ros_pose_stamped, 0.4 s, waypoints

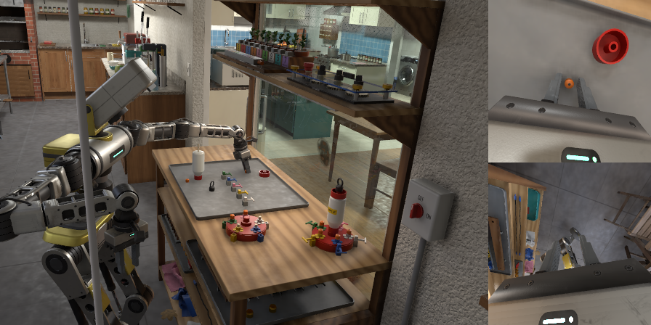R 297 -362 102, 0 0 -100, -50 -87 0, 37. L 487 666 23, 26 15 -95, 48 -88 0, 30. Base. Camera 736 -1314 796, -12 93 -35, 99 15 5
right_pose: {position: {x: 0.2972, y: -0.3616, z: 0.1015}, orientation: {x: 0.966, y: -0.258, z: 0.000, w: 0.000}}
right_gripper: {position: 0.0368}
left_pose: {position: {x: 0.4875, y: 0.6661, z: 0.0228}, orientation: {x: -0.958, y: -0.242, z: -0.148, w: 0.039}}
left_gripper: {position: 0.0298}
base: {forward: 0.0000, left: 0.0000, turn_left: 0.000}

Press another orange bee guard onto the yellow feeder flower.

right_pose: {position: {x: 0.2972, y: -0.3616, z: 0.1015}, orientation: {x: 0.966, y: -0.259, z: 0.000, w: 0.000}}
left_pose: {position: {x: 0.4874, y: 0.6662, z: 0.0220}, orientation: {x: -0.958, y: -0.242, z: -0.148, w: 0.039}}
left_gripper: {position: 0.0078}
